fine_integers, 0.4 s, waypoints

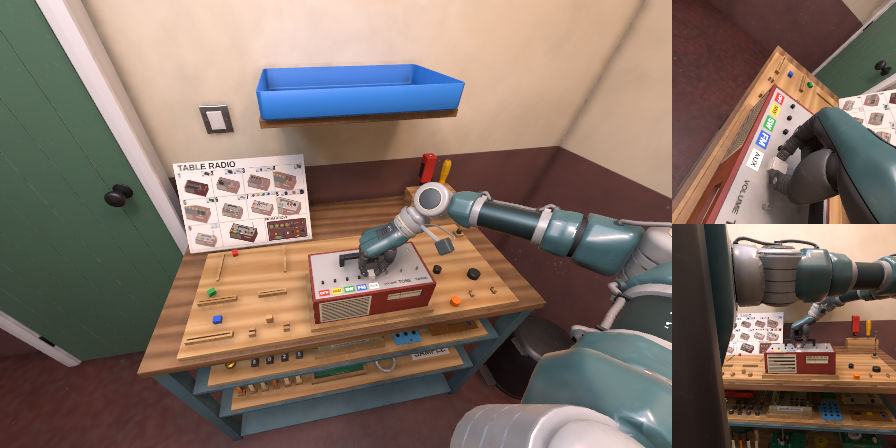R 417 -321 152, 4 6 -100, 39 92 8, 3, tips 15 34 124, 16 61 125, 6 45 62, -10 42 56, -22 42 51. Base. Head -31 40. Camera 125 -49 631, 66 -39 -64, -51 -86 0
41742,-32121,15172,6204,30507,1118,344,1543,3438,12400,1597,6060,12492,637,4505,6218,-970,4218,5627,-2191,4181,5093,0,0,0,-5325,6943

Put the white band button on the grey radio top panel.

41760,-32092,15137,6232,30614,1030,681,1529,3163,12436,1565,6369,12524,635,4509,6213,-979,4234,5618,-2158,4184,5081,-1,-32,2,-5323,6943
